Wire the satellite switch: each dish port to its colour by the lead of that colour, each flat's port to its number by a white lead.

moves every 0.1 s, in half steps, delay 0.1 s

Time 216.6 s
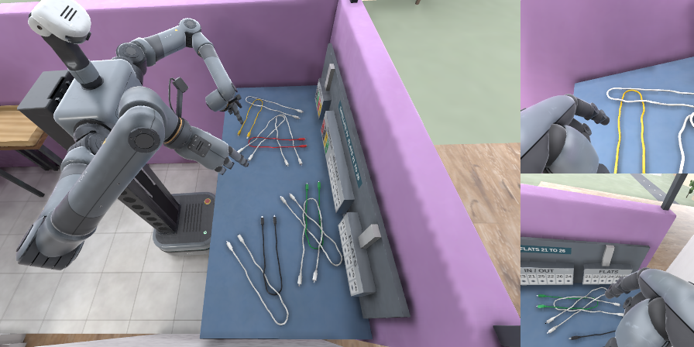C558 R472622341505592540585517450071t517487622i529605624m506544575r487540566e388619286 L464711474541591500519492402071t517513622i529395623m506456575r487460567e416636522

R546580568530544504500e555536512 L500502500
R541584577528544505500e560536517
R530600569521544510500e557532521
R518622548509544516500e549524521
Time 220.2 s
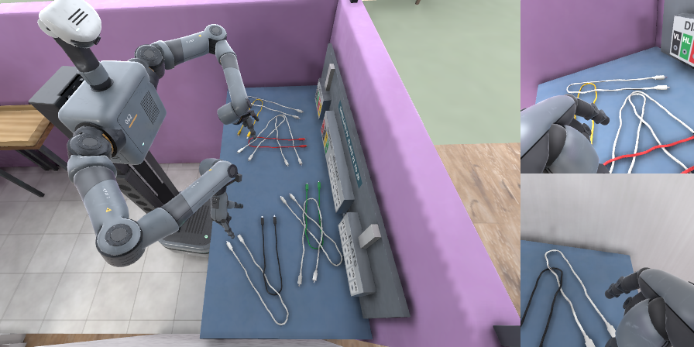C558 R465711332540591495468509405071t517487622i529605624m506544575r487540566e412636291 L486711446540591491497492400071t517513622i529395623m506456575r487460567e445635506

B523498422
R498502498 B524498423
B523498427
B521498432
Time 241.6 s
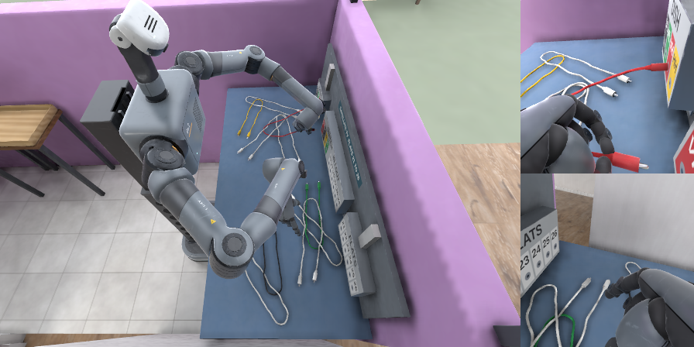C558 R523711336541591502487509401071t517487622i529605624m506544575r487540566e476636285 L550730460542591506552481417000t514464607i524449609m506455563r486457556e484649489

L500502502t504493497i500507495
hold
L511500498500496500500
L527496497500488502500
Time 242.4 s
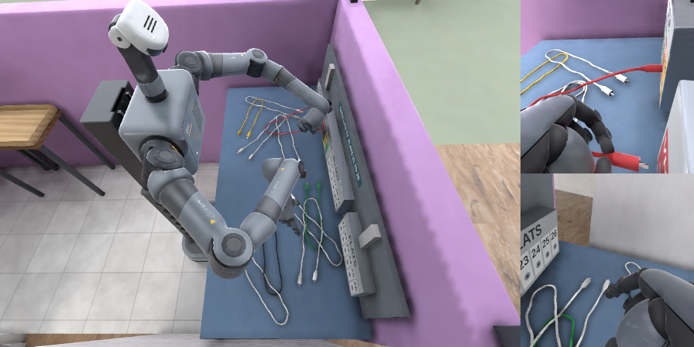C558 R523711336541591502487509401071t517487622i529605624m506544575r487540566e476636285 L555729459540591509558482421000t514464607i524448609m506455563r486457556e487650483

hold
hold
hold
L502504500
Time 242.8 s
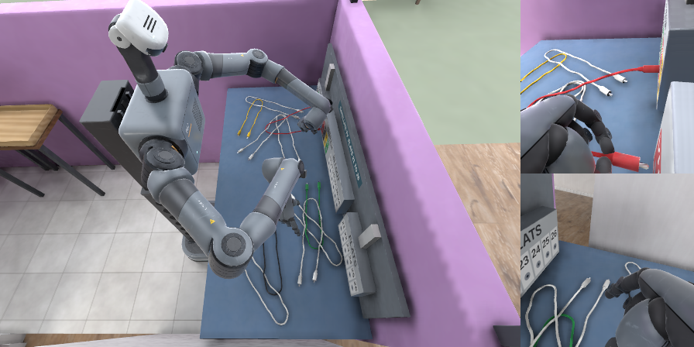C558 R523711336541591502487509401071t517487622i529605624m506544575r487540566e476636285 L556729459541591509558482421000t514464607i524448609m506455563r486457556e487650483

L506506501
L508504499
L510502500
L510502500
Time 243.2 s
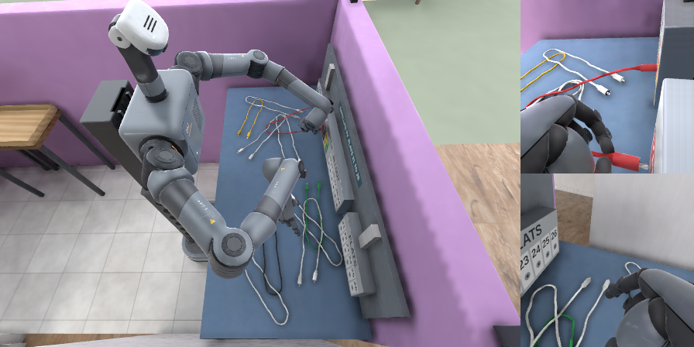C558 R523711336541591502487509401071t517487622i529605624m506544575r487540566e476636285 L557729459541591509558482421000t514464607i524448609m506455563r486457556e488650482

L510502500
L513498498501500496500t504491496i499509494
L513496498501500492500t504490496i499511494
Lt505488495i499512493
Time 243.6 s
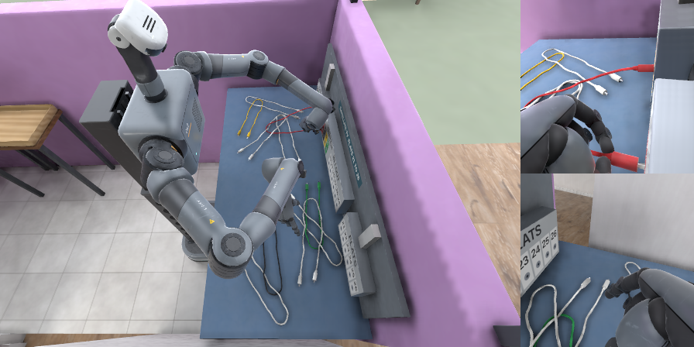C558 R523710336541591503487509401071t517487622i529605624m506544575r487540566e476636285 L558729459542590509558481421000t514463607i524448609m506455563r486457556e488650481

L510500500t505487494i499514491
Lt506486493i499515490
hold
hold
L513502496i499516489
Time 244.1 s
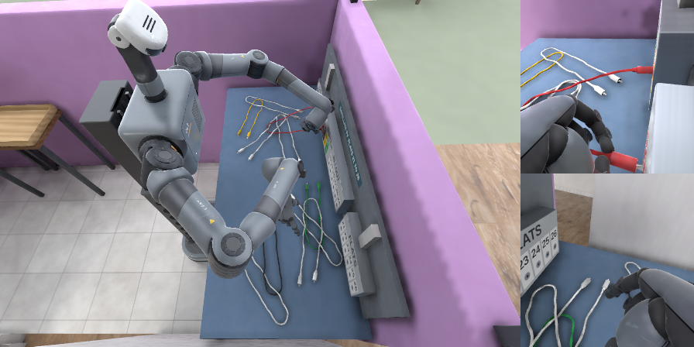C558 R523710336541591503487509401071t517487622i529605624m506544575r487540566e476636285 L559729460543590510558480421000t513462607i524448609m506455563r486457556e488650481

L515502495
L518502493
L520500493
L522500492500502498500
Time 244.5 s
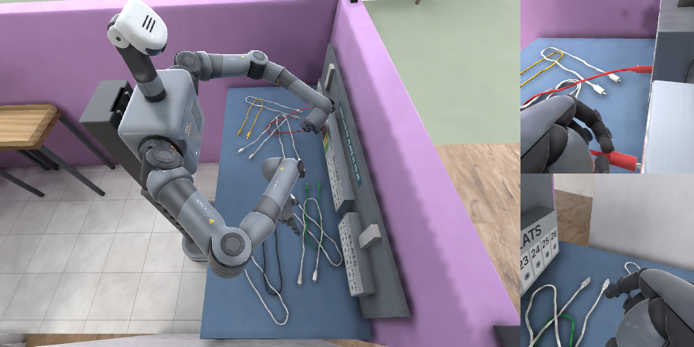C558 R522710336541591502487509401071t517487622i529605624m506544575r487540566e476636285 L559729459543590510558481421000t513461606i524448609m506455563r486457556e489650480

L524500492
L524500492
L526498493
L526500491
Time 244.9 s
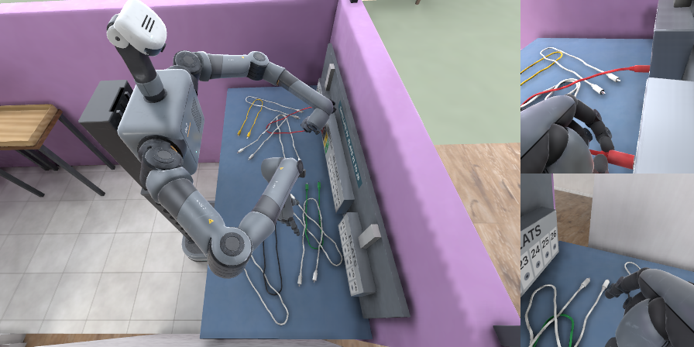C558 R522710336541591502487509401071t517487622i529605624m506544575r487540566e477636285 L560729459543589510558481421000t512460606i524447610m506455563r486457556e489650479

hold
L507502493
R505504497 L499502496
L492504497
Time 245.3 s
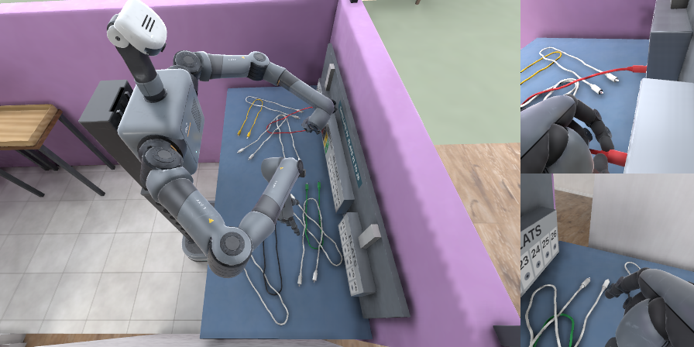C558 R522710336541591502487508401071t517487622i529605624m506544575r487540566e477636285 L561728459544589510558480421000t512460605i524446610m506455563r486457556e489650479

R502504498 L486504499
hold
L490502498
R498500502 L490502498
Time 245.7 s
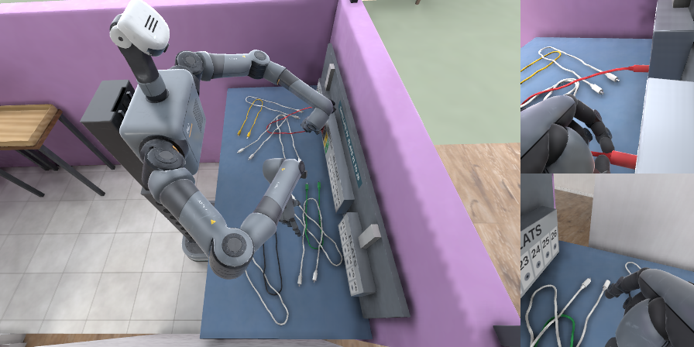C558 R523711336541591502487509401071t517487622i529605624m506544575r487540566e476636284 L560729459544589509557480420000t513462606i524448610m506455563r486457556e489650481

hold
Rt500503501i499492502 L492502499t506486493
R496502501t500508502i499487502 L494502499t505490495i499510492m500501502r500501502
R493504503500502500500t500512501i499485498 L496502497t504500499i500498497m500500506r500501505
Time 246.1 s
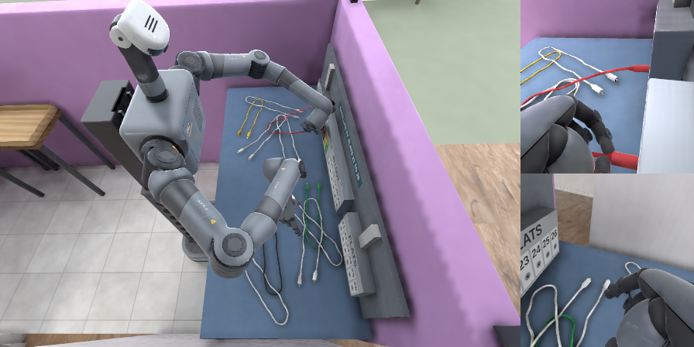C558 R523711336541591502487509401069t517488622i529603624m506544575r487540566e476636285 L560729459544589509557480420000t514462607i524449610m506455563r486457556e489650481

R489506504500506500500t500511501i499489495 L496498497t504506501i501490499m500502508r500503507
R489506506500512502500t500510497i499490489 L494494497t503507501i501490500m500501508r500502508
R487506506500520502500t500511491i499489487e516502515 L486478497t502506500i501491500m500500506
R486510510500526502500t500512485i499490490e524498525 L472462499500502500500i500497500
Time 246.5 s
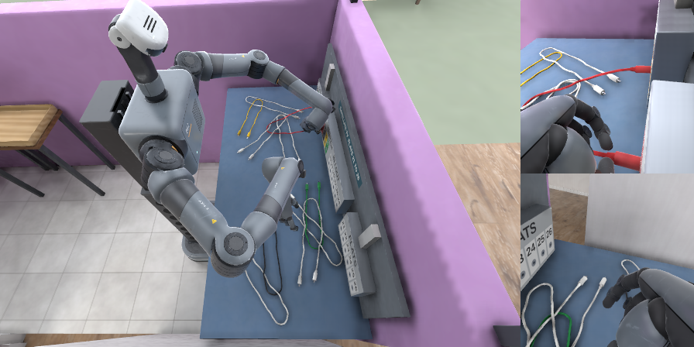C558 R521711337540591501482508402045t517502623i527584619m506544575r487540566e478637286 L559728459544589509557480420002t517467608i525440609m506457572r487460564e488649481

R481512515499532504500t500511487i499490495e529496530 L447454502502514502500t500501500
R474514518499538506500t500510492i499492498e532494534 L422454504504530503500t500499500i500501500
R470516521501546506500t500510497e533494541 L409460506506546503500
R465520524501554506500t500503499i499495499m500500499e534490545 L407466507509558506500
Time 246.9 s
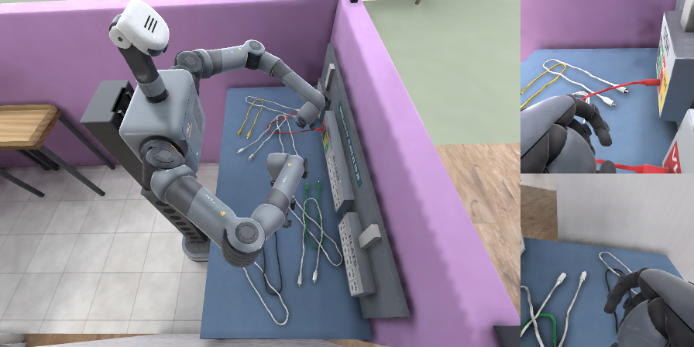C558 R517714339537593491460507409023t517517608i526571609m506544575r487540566e484637292 L549719459544589506548482414007t518470607i525437609m506456575r487460567e483643492

R460526529503564507500t501512497i499486494m500500497r500500498e531490542 L413474506511566506500
R458530531505570507500t500501500i500500501m500499500r500500501e524498537 L424482504509564504500
R455532532507574507500t500501500i500502501m500500501r500500501e512512523 L443486502508552501500
R453534532507574507500t500497501i501507503e499526504 L461492501506536501500
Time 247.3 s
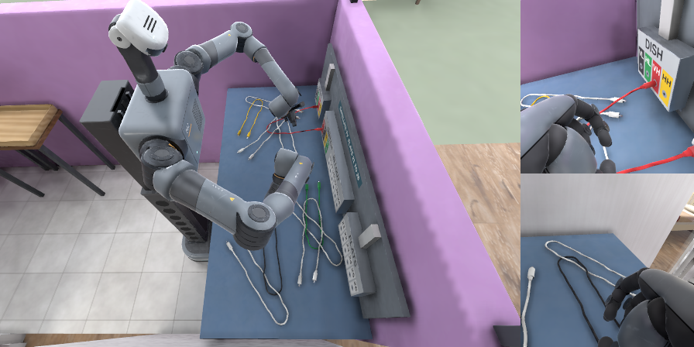C558 R508719344525594478423505436008t518527606i525561606m506544573r487540566e490636301 L530712460542591492505489401006t518469607i525438609m506456575r487460567e470632506

R454536528509572506500t500499501 L480498500502518502500
R456538527509574506500
R458542527509574504500i500501500 L500502498500500500500
R461544525510570502500
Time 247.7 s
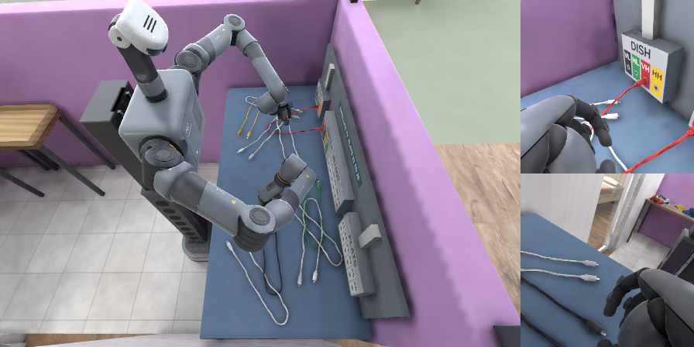C558 R498725351506596473401503487015t517524608i526567609m506544575r487540567e488643300 L525711460539591487488491401006t518469607i525438609m506456575r487460567e465629510

R468542518508554501500
R477538512506534501500
R489526506504516501500
hold
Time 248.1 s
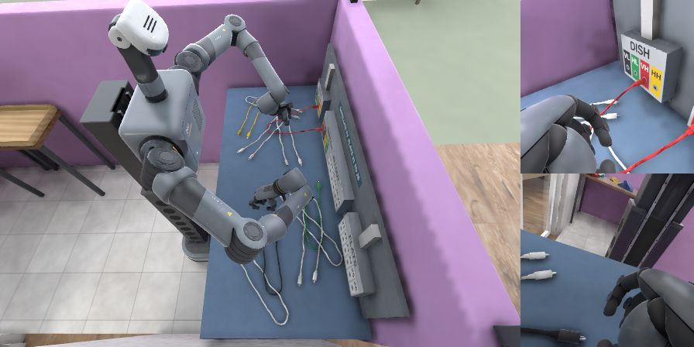C558 R491734355494597478404500527015t517524608i526568609m506544575r487540567e483650295 L525711460539591487488491401006t518469607i525438609m506456575r487460567e465629510

hold
hold
R496506477500498498500
R495514458500496498500
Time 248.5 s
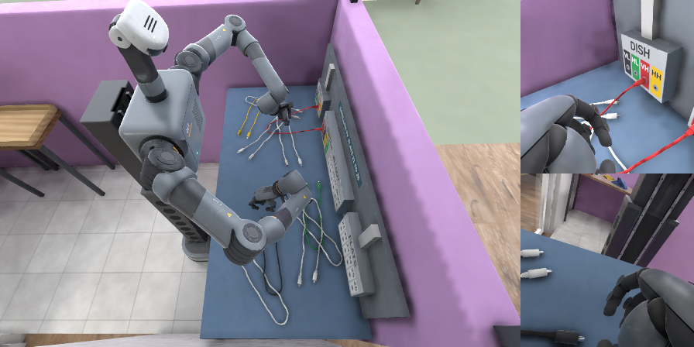C558 R490735356494598479404500529015t517524608i526568609m506544575r487540567e482650295 L525711460539591487489491401006t518469607i525438609m506456575r487460567e465629510

R494528454500496500500
R497538463500496500500
R498534479
R499522494
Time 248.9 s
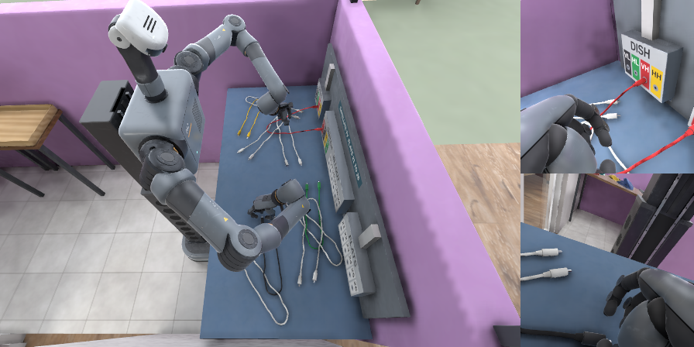C558 R489740347495598479404501526015t517524608i526568609m506544575r487540567e479650291 L525711459539591487489491401006t518469607i525438609m506456575r487460567e465629510

R500512500
hold
hold
hold
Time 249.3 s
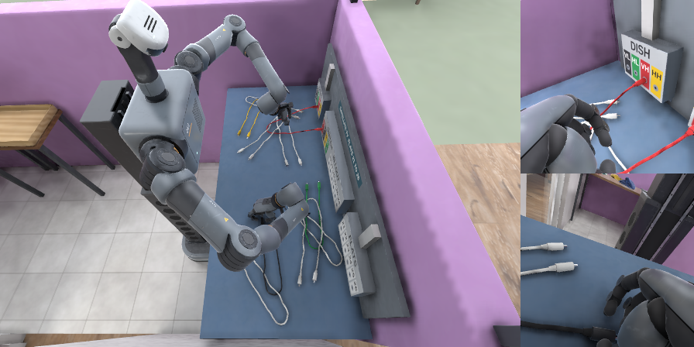C558 R489743346495598479403501526015t517524608i526568609m506544575r487540567e479652291 L525711460539591487489491401006t518469607i525438609m506456575r487460567e465629510

R500504500
R500508500
R500512500
R500514500
R500514500
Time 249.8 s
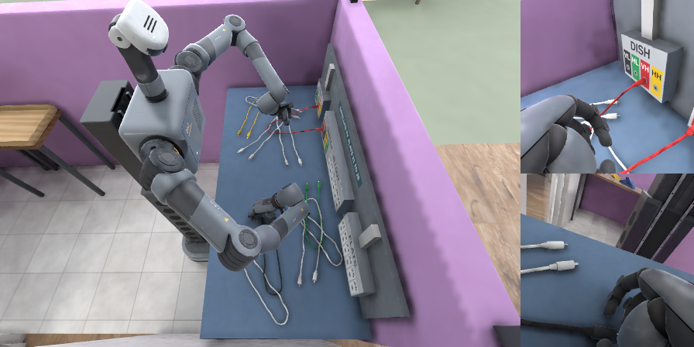C558 R489744346495598479403501526015t517524608i526568609m506544575r487540567e479652292 L525711460539591487489491401006t518469607i525438609m506456575r487460567e465629510

R500514500
R500514500
R500514500
R500502500
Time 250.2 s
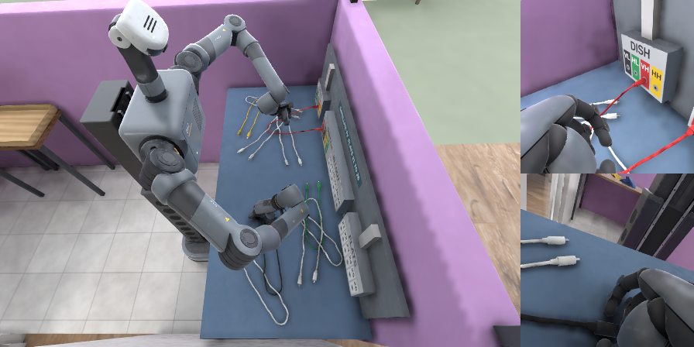C558 R490746346495598479403501526015t518525608i526568609m506544575r487540567e479654292 L525711460539591487489491401006t518469607i525438609m506456575r487460567e465629510

R498500500
hold
hold
hold
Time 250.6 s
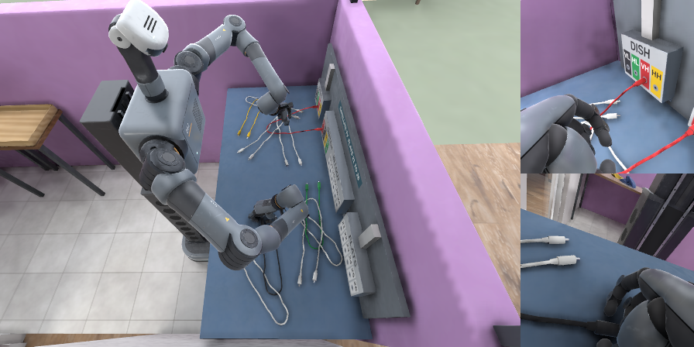C558 R490746346495598479403501526015t518524608i526568609m506544575r487540567e479654292 L525711460539591487489491401006t518469607i525438609m506456575r487460567e465629510

Rt499500500
hold
Rt500502500i500499500
R500504500t500505500i499495500
R500506500
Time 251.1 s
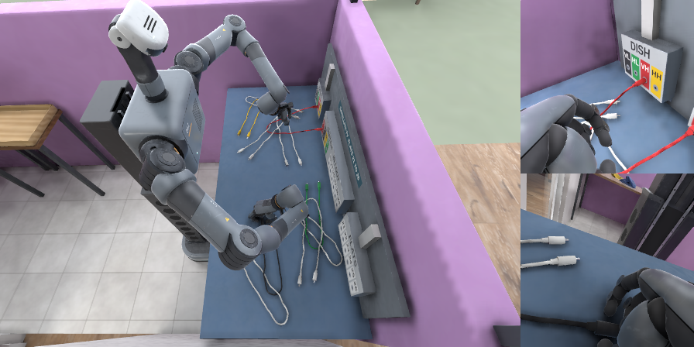C558 R489746346495598479403501526014t517525608i526568609m506544575r487540567e479654292 L525711460539591487489491401006t518469607i525438609m506456575r487460567e465629510

R498506500i500495500
R498506500i500495500
Rt500502500i500495500
Rt500502500i500495500
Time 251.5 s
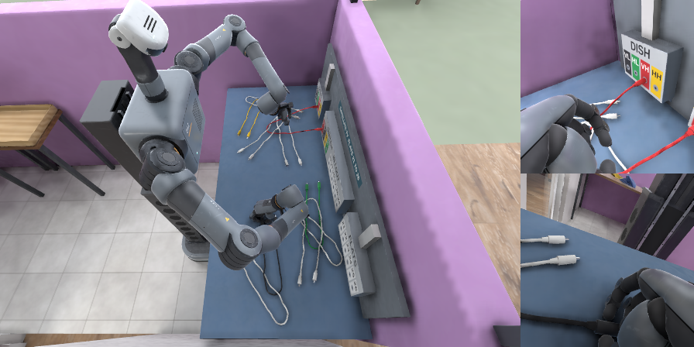C558 R490746346495598479403501526007t517529607i525561609m506544575r487540567e479654292 L525711460539591487489491401006t518469607i525438609m506456575r487460567e465629510

Rt500503500i500495500
Rt500503501i500498500
R498506500t500503499i500497498m500500499r500500499
Rt501508497i500492495m500500497r500500497
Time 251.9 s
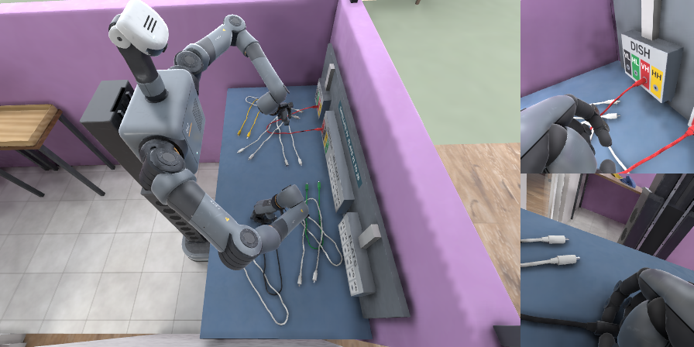C558 R490746347495598479403501526003t518531607i525557609m506544575r487540567e479654292 L525711460539591487489491401006t518469607i525438609m506456575r487460567e465629510

Rt501513494i499487491
Ri499488492m500500497r500500497
Rt502514495i499487493m500500497r500500497
Rm500500497r500500497
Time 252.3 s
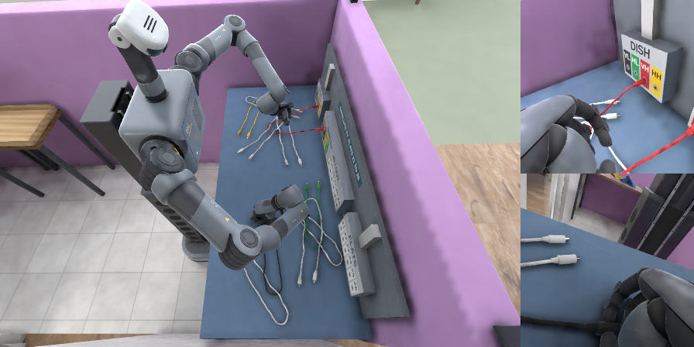C558 R490747346495598479403501526001t517532606i525555607m506544572r487540564e479654292 L525711460539591487489491401006t518469607i525438609m506456575r487460567e465629510

R498488500m500500497r500500497
R498466502500498502500m500500497r500500497
R483446503500486502500t503511495i499490494m500500497
R460438507500470502500t503506498i499494497m500500497r500501497
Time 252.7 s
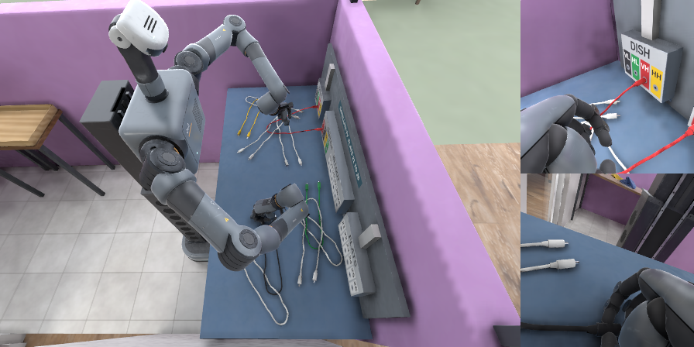C558 R489743346495598479403500526000t515533607i525555608m506544568r487540560e479652291 L525711460539591487489491401006t518469607i525438609m506456575r487460567e465629510

R438462519500458500500m500500497
R423498532500454500500t504508497i500493496m500501498
R424524547498462502500t503509496m500501498r500501499
R439534554498476502500t503507497i500494497r500502499
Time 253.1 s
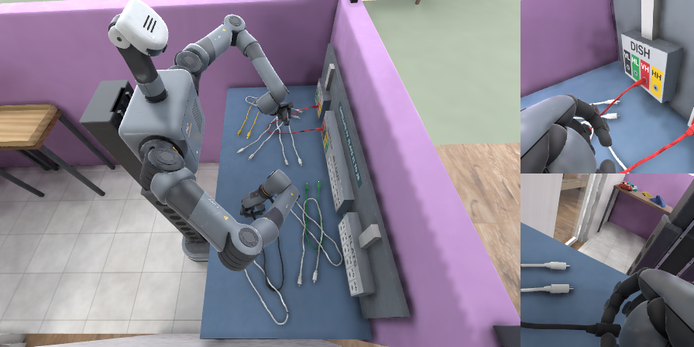C558 R477735350501598479400501498001t516532607i525555609m506544564r487541557e481649292 L525711460540591487489491401006t518469607i525438609m506456575r487460567e465629510

R456542553500488502500
R469544545
R480536529
R492524513
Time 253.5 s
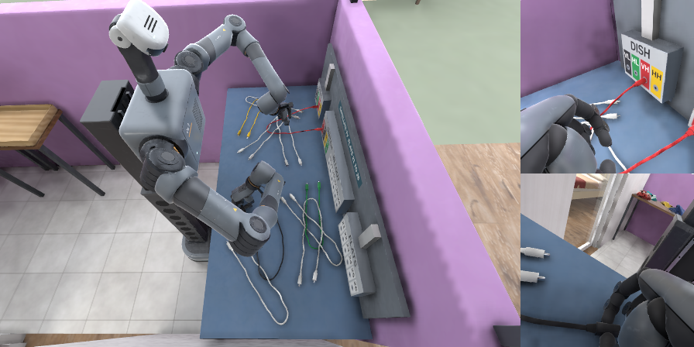C558 R467743361503597478401500486002t517532607i525555609m506545563r486543556e485658303 L525711460539591487489491401006t518469607i525438609m506456575r487460567e465629510

R498514502
R500508500
Rt502508497
R500504498t502509496i499492495
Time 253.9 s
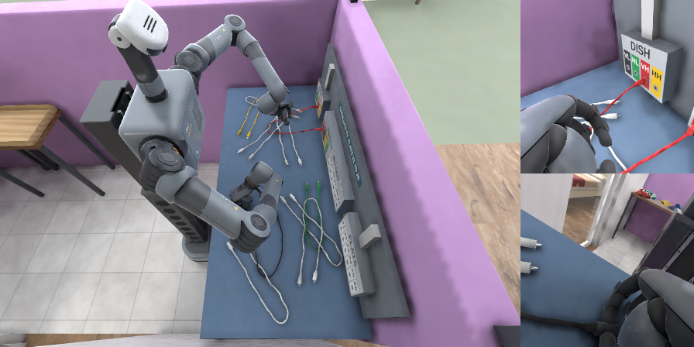C558 R466746363503598478401500487002t517532607i525555609m506545563r486543556e485660304 L525711460539591487489491401006t518469607i525438609m506456575r487460567e465629510

Rt502511496i499490494
Rt503512495i499489493
hold
R500502498t502506498i500495497
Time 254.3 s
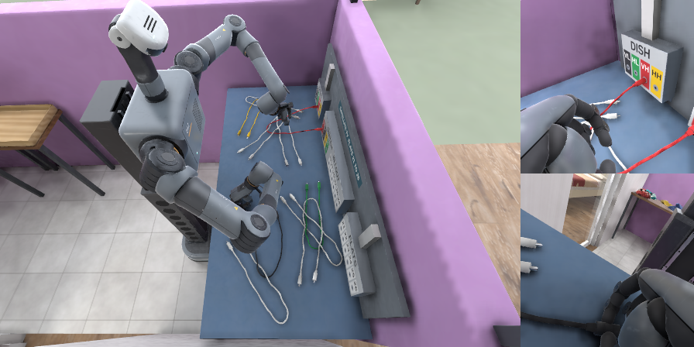C558 R466746363503598478401500487001t517532606i525555608m506545563r486543556e485660304 L525711460539591487489491401006t518469607i525438609m506456575r487460567e465629510

R500500498t500499500i500500501
R500498498i500501500
R500496500t500498500i500501500
R500496500t500498500i500502499
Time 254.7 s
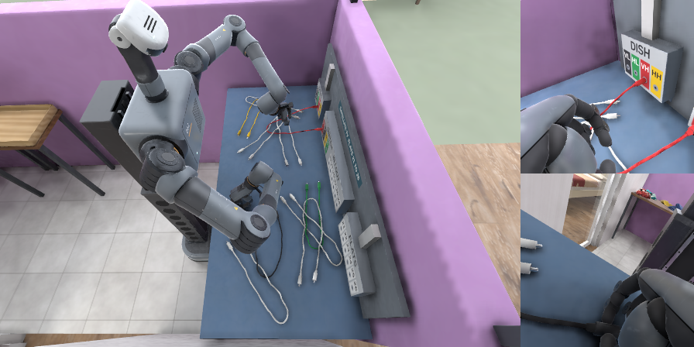C558 R466745362503598478401500487003t516531607i525557609m506545563r486543556e485660304 L525711460539591487489491401006t518469607i525438609m506456575r487460567e465629510

R500496500t500497500i500503500
R500482500t501491501i501512500m500499505r500498504
R500458502t501493501m500500506r500497506
R500446502t501497500m500500506r500498507
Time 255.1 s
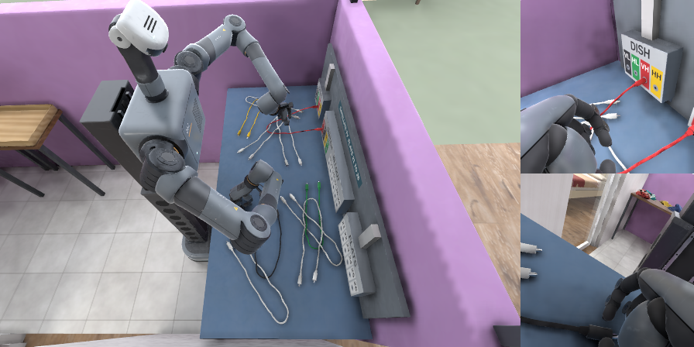C558 R466742362503598478401500487014t517524607i526565609m506544566r487542558e485659303 L525711460539591487489491401006t518469607i525438609m506456575r487460567e465629510

R500448500t500501500m500500506r500499506
R500464500t500501500m500500505r500500504
Rm500499504r500500503
R500500500
